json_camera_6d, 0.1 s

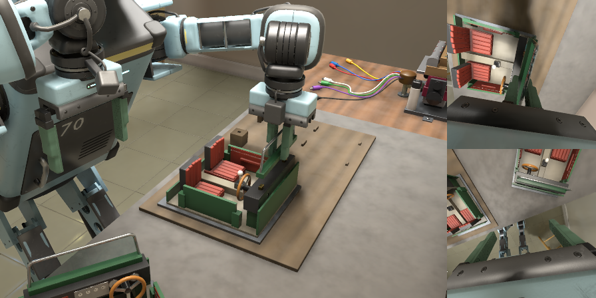R -199 -3 723, -2 86 51, -62 39 -68, 110. L 103 3 908, -1 86 51, 88 26 -41, 14. Base. Camera 609, 2 -86 -51
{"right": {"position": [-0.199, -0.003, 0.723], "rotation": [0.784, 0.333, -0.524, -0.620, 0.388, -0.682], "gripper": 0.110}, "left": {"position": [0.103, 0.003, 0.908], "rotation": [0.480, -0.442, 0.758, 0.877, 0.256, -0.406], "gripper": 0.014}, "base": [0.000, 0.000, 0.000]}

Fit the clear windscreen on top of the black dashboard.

{"right": {"position": [-0.199, -0.003, 0.724], "rotation": [0.784, 0.333, -0.524, -0.620, 0.388, -0.682], "gripper": 0.110}, "left": {"position": [0.098, 0.019, 0.911], "rotation": [0.479, -0.439, 0.760, 0.877, 0.256, -0.406], "gripper": 0.000}, "base": [0.000, 0.000, 0.000]}
